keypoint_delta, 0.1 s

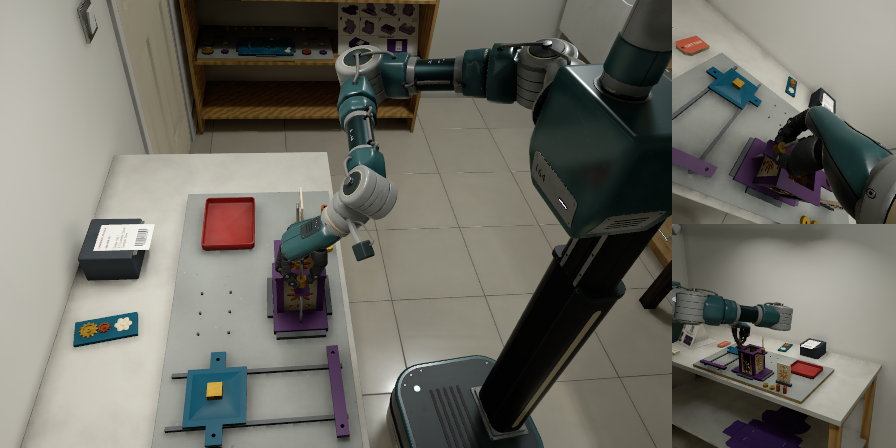R -16 742 584, 0 100 0, -100 0 -9, 10, tips 15 35 124, 24 59 125, 7 60 125, -10 40 61, -21 39 55. Base. Camera 916, 4 71 70, 100 -6 0

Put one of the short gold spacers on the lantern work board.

R500474500490501499509501500t501510497i499495498m500495498r500500498l501500499
